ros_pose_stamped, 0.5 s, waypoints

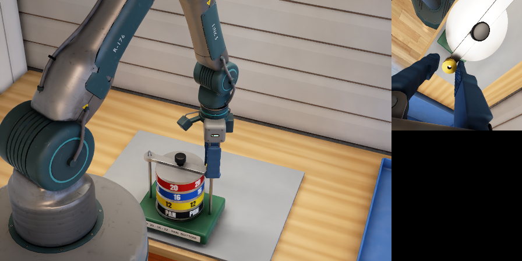R 381 -291 207, -1 0 -100, 100 6 -1, 37. Base. Camera -833 -267 1203, 80 1 -60, 3 -100 2
pose: {position: {x: 0.3812, y: -0.2913, z: 0.2066}, orientation: {x: -0.685, y: -0.728, z: 0.002, w: 0.005}}
gripper: {position: 0.0370}
base: {forward: 0.0000, left: 0.0000, turn_left: 0.000}

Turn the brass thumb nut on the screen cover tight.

pose: {position: {x: 0.3714, y: -0.2784, z: 0.2065}, orientation: {x: -0.180, y: -0.984, z: -0.002, w: 0.004}}
gripper: {position: 0.0375}
base: {forward: -0.0001, left: 0.0000, turn_left: 0.000}
